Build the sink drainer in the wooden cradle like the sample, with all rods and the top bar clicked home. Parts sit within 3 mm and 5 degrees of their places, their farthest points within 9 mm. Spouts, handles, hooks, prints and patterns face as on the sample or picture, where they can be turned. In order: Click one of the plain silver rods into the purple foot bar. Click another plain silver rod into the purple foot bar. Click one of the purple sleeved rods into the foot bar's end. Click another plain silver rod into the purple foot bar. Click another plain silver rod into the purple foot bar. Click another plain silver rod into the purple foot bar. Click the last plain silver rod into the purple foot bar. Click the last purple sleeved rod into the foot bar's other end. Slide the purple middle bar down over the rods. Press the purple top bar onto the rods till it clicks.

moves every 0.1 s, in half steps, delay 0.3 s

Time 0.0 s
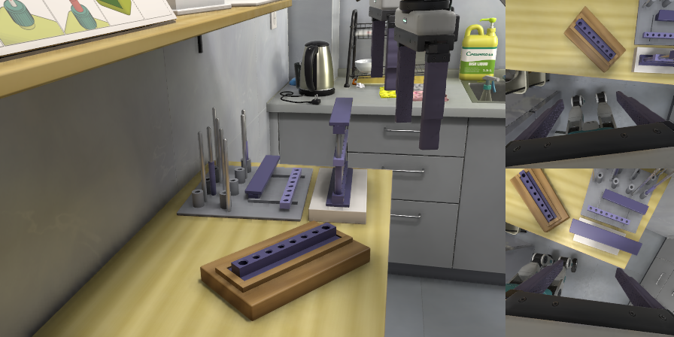C520 R566556514500600500503500600128e632502547 L558559433500600500503500600128e566506359

hold
R500494500 L500494500
R500480500e500482500 L500480500e500482500
R500464500e500464500 L500464500e500464500
R500454500e500454500 L500454500e500454500
R500456500e500456500 L500456500e500456500
R500462500e500460500 L500462500e499460498
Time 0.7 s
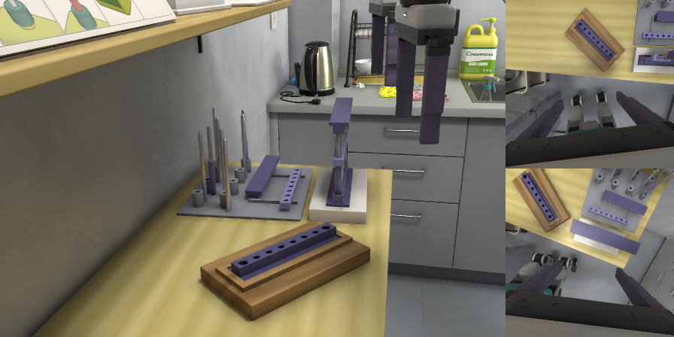C520 R566553514500600500503500600128e632501547 L558555433500600500503500600128e566505360

R500476500e501472502 L500476500e499472498
hold
hold
hold
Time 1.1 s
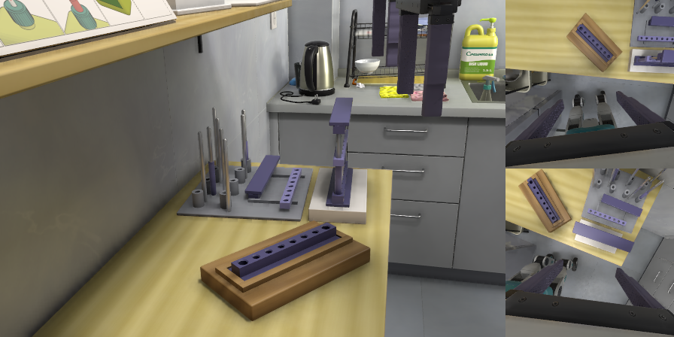C520 R566544514500600500503500600128e632491547 L558546433500600500503500600128e566495359

hold
hold
R500500500 B502500504
B510500515
B517500525
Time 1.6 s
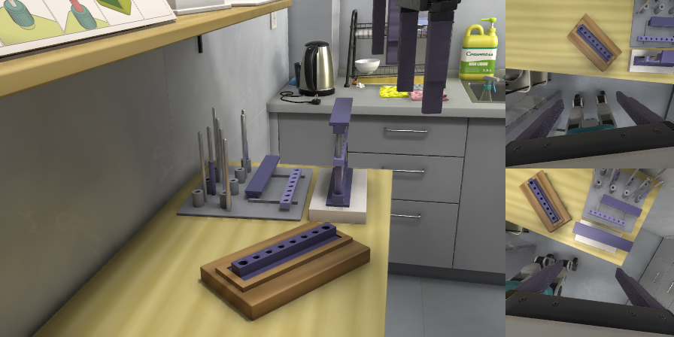C520 R566543514500600500503500600128e632490547 L558546433500600500503500600128e566494359

B517500525
L496502497 B509500514
L505498502
hold
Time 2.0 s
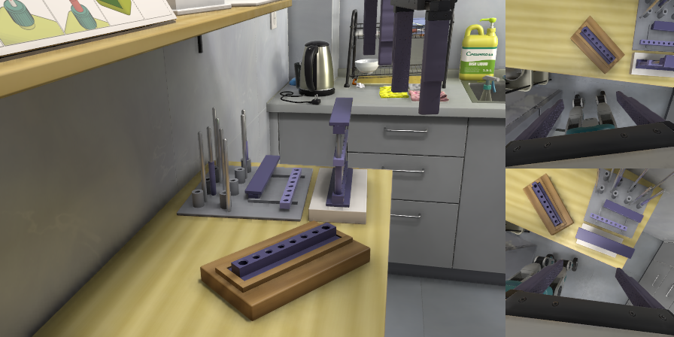C520 R559543510500600500499500600128e623490546 L554546429500600500499500600128e564494356

hold
hold
hold
hold
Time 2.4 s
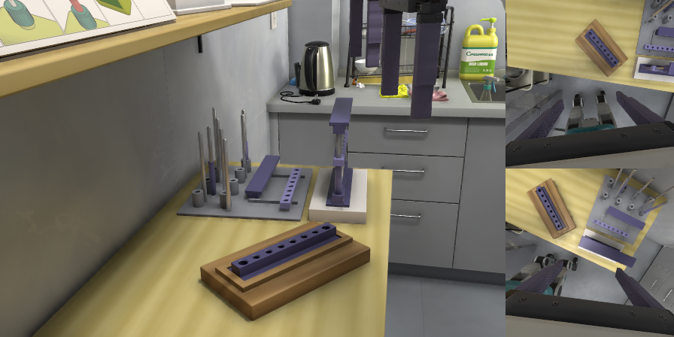C520 R554543508500600500497500600128e617490546 L552546427500600500496500600128e564494354

L500500500
hold
hold
R506502524505504502460 L519500493
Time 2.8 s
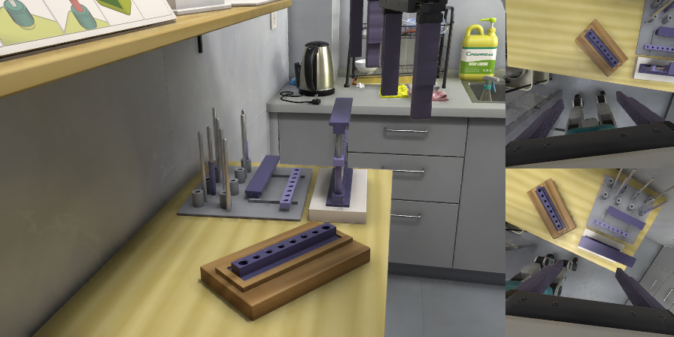C520 R554543508500600500497500600128e618490546 L552546427500600500496500600128e564494354

R511504551513508504460 L538500482
R512506570518514509460 L559498474
R508510584519516515460 L574498468
R498516582518516522460e532572531 L580500463
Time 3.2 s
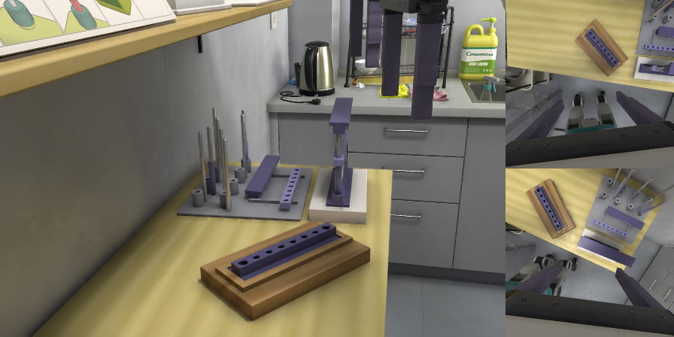C520 R554544510500600501498499600128e618491546 L553546426500600500496500600128e564494353

R488520572517516527460 L582500462
R474524554513514529475 L582500462
R462526535508512532500 L583500464e517482471
R447528516504514534500e466622504 L575500466e517482476
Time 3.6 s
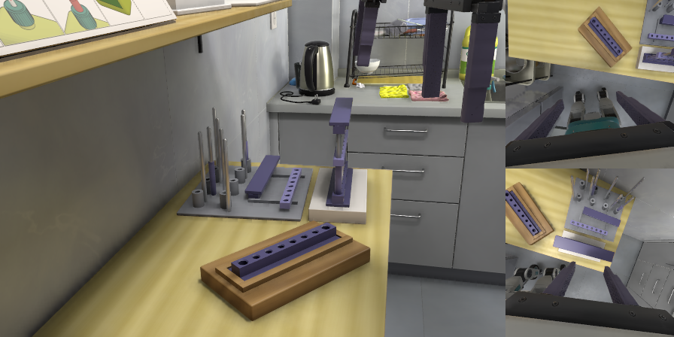C520 R555546527489598515510486599059e625503552 L567546420499600500496500600128e566492345

R439530500503516532500e486560498 L564500471e515486481
R434526482502518526500 L545500479
R432522468499518519500e518368495 L528500485
R429522458498518514500e494330476 L516500492
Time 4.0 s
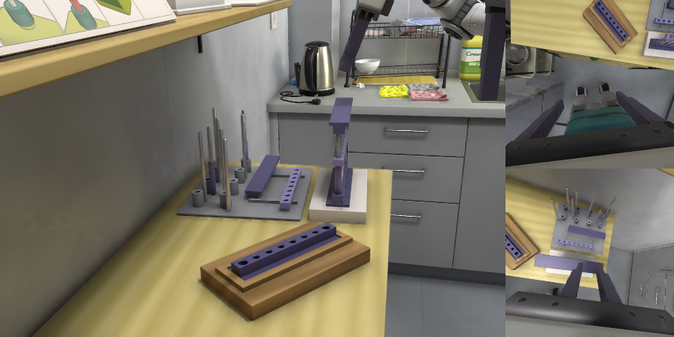C520 R547551535468592522523485596034e621530556 L585546412499600500496500600128e569489339

R420526442498516513500 L507500496
R417528435495514512500
R416532433495512512500
R417534435495512512500
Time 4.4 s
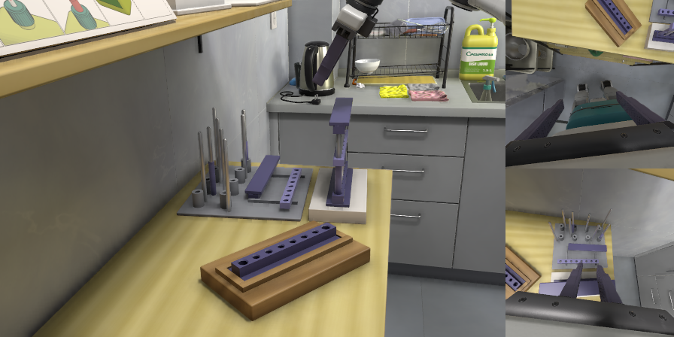C520 R533557530458586529539489591034e622508553 L592546408500600500496500600128e571487337

R418536437497510511500
R416536442497508511500
R413538446497506511500e412514449
R415536458497504511500e422534462
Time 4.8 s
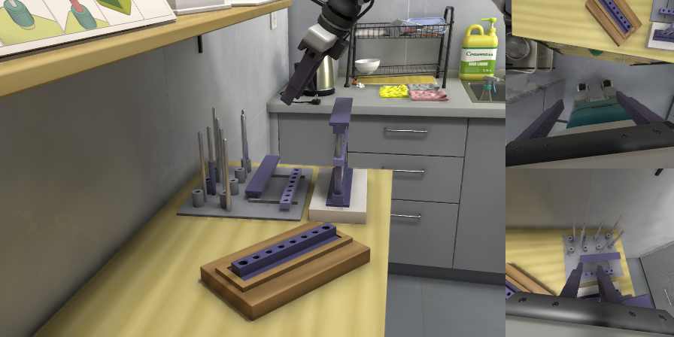C520 R515564516455584532549493587034e602487539 L592546408500600500496500600128e571487337

R425534478497504508500e440530468
R438524494498502505500e459522474
R455514505
R474508507499500503500
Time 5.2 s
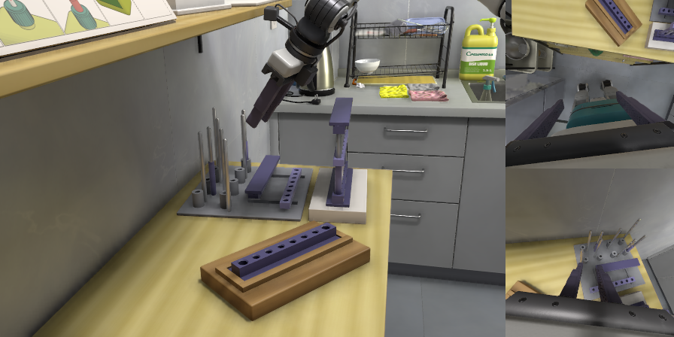C520 R497572505451581533554498584034e583488527 L592546408500600500496500600128e571487337

R488504504
hold
hold
hold
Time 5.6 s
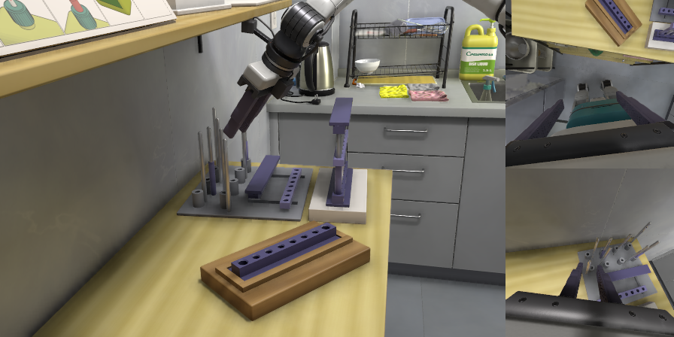C520 R487576505450580533555500583034e577492523 L592546408500600500496500600128e571487337

R492516506500500500490
R483532511
R474544516
R473546517
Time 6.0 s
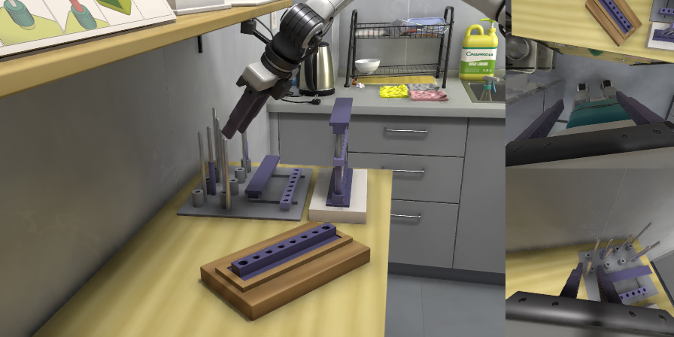C520 R487577505450580533555500583034e576492523 L592546408500600500496500600128e571487337

R478538514
R485524510
R493510504
hold
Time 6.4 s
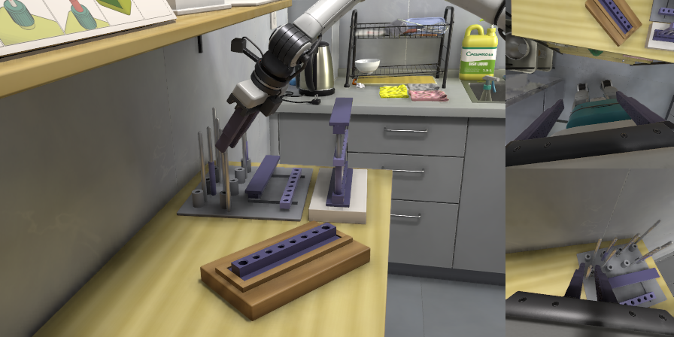C520 R481586509450580534555500583024e572496521 L592546408500600500496500600128e571487337

R500500500
R500500500501498502476
hold
R500500500500500500500
hold
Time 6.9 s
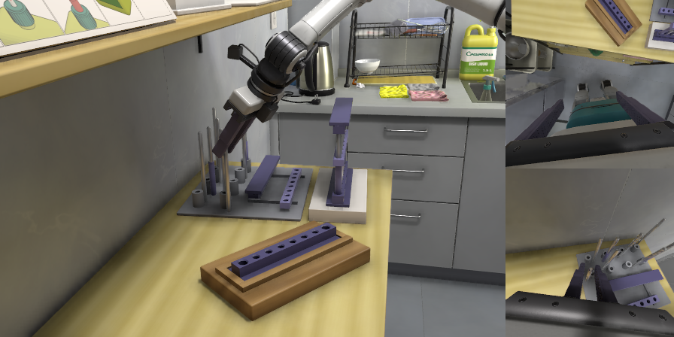C520 R480588510450580533555500583024e571498520 L592546408500600500496500600128e571487337

hold
hold
R500496500
R500482500
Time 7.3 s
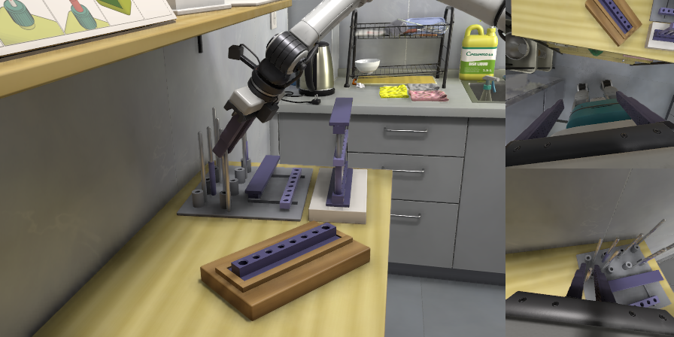C520 R480588510449579533555500584009e571498521 L592546408500600500496500600128e571487337

R502464499
R503442496e516480510
R508430489500498500500
R526438464500490500500
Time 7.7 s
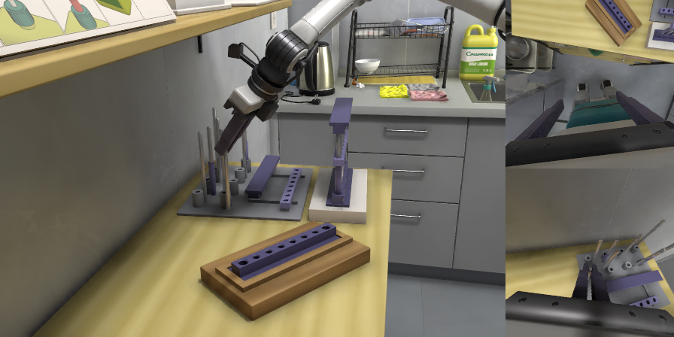C520 R480587510449579533555500584008e571497521 L592546408500600500496500600128e571487337

R547456435500482500500
R559474418500478500500
R564490410499476498500e518484504
R564498410501476497500e509504513
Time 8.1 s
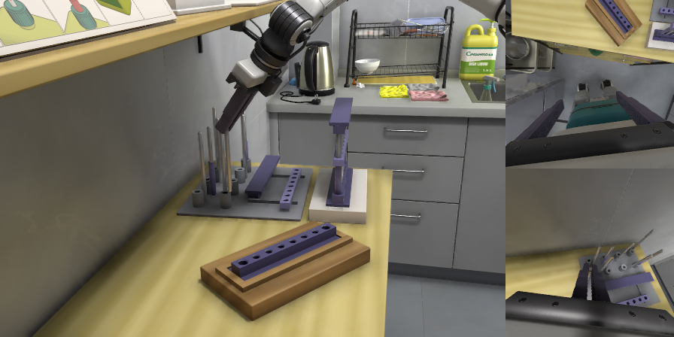C520 R483574506448579531552500585008e576492523 L592546408500600500496500600128e571487337

R565498412499476498500e505504509
R565498412500476500500e503492496
R565496412500476500500
R558496420499478498500e497490486
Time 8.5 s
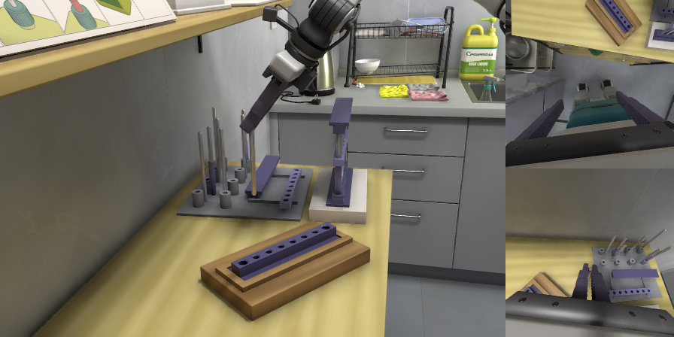C520 R496570487443579522536500593008e580488524 L592546408500600500496500600128e571487337

R548498432499482498500e490506494
R535500450499486498500e489510497
R525500465500490500500e493502495
R516498478500494500500
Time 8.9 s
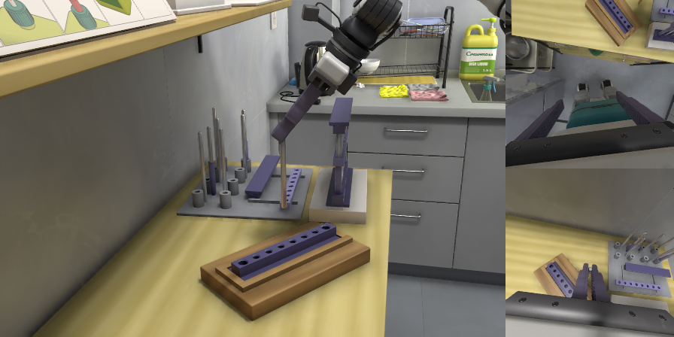C520 R510569469440579512519500598008e581486522 L592546408500600500496500600128e571487337

R510500488
R504500495499498498500
R501500497
hold
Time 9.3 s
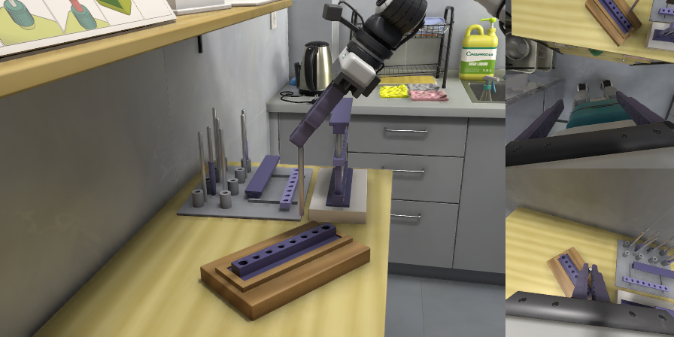C520 R516569460440579507511500599008e579487521 L592546408500600500496500600128e571487337

hold
hold
R519516497
R536532495
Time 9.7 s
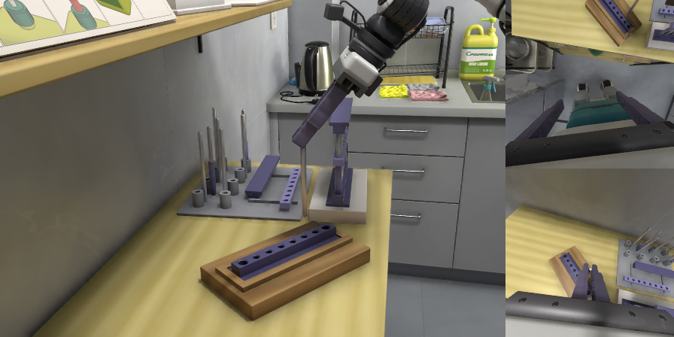C520 R516569459440580506511500599008e579486521 L592546408500600500496500600128e571487337

R529534494
R510530497
R500532500
R500534500
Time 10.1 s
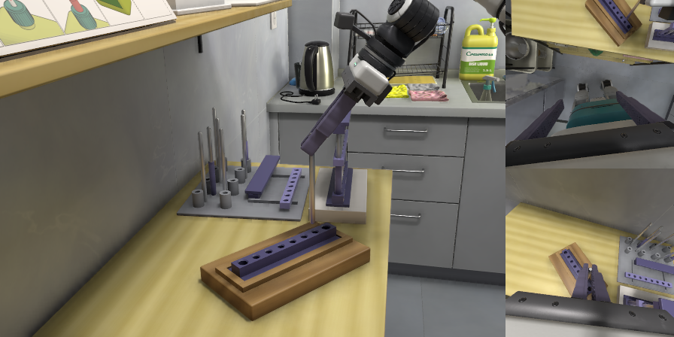C520 R521573459440580506511500599008e578487520 L592546408500600500496500600128e571487337

R500536500
R500534500e483524498
R502526499
R500526500
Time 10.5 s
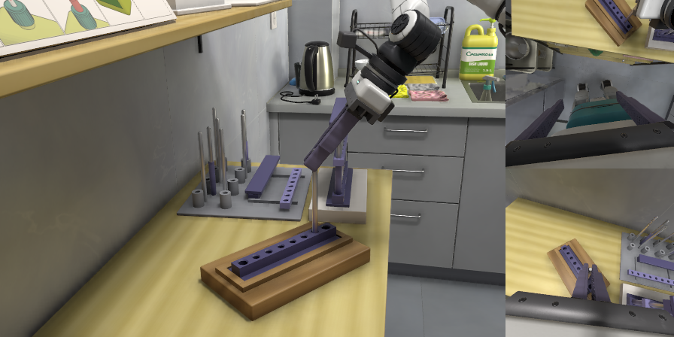C520 R521580458440580507511500599008e575489518 L592546408500600500496500600128e571487337

hold
hold
R500514500
R500504500499500498510
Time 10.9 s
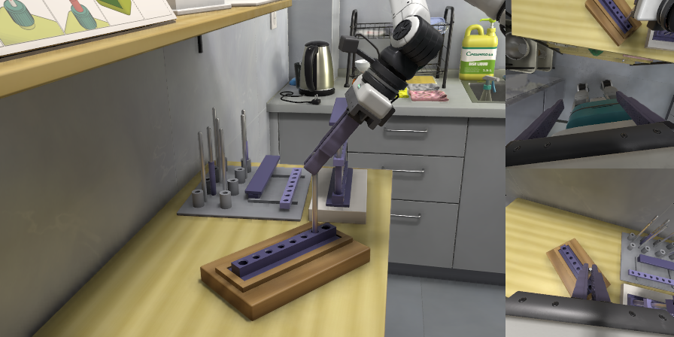C520 R521581458439579507511500599008e573491518 L593546408500600500496500600128e571487337

R502502499499500498506
hold
hold
R498496501
R498476501
